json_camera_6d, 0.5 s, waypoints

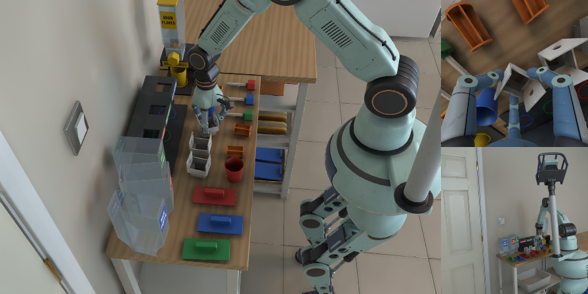R -35 -76 1384, 4 72 69, -94 26 -21, 48, tips 0 -28 146, 29 16 146, -30 16 146. Base. Camera 1878, -1 -64 -76
{"arm": {"position": [-0.035, -0.076, 1.384], "rotation": [0.331, 0.646, -0.687, -0.943, 0.258, -0.212], "gripper": 0.048, "thumb": [0.000, -0.028, 0.146], "index": [0.029, 0.016, 0.146], "middle": [-0.030, 0.016, 0.146]}, "base": [0.000, 0.000, 0.000]}

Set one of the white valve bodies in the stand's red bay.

{"arm": {"position": [-0.073, -0.111, 1.305], "rotation": [0.206, 0.675, -0.709, -0.978, 0.161, -0.131], "gripper": 0.032, "thumb": [0.000, -0.019, 0.143], "index": [0.013, 0.009, 0.140], "middle": [-0.014, 0.009, 0.140]}, "base": [0.000, 0.000, 0.000]}
